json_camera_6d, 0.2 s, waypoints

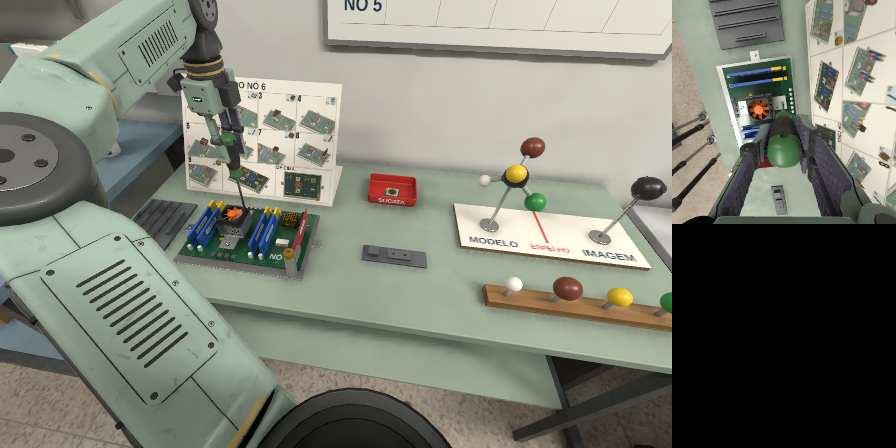R -224 -157 607, 0 70 72, 30 -68 67, 31. Base. Head 9 46. Camera 529, 0 -70 -72
{"arm": {"position": [-0.224, -0.157, 0.607], "rotation": [-0.955, -0.213, 0.207, 0.297, -0.683, 0.668], "gripper": 0.031}, "base": [0.000, 0.000, 0.000], "head": [0.151, 0.800]}

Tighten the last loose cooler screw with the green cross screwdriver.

{"arm": {"position": [-0.225, -0.158, 0.608], "rotation": [-0.977, 0.148, -0.155, -0.214, -0.698, 0.683], "gripper": 0.022}, "base": [0.000, 0.000, 0.000], "head": [0.151, 0.799]}
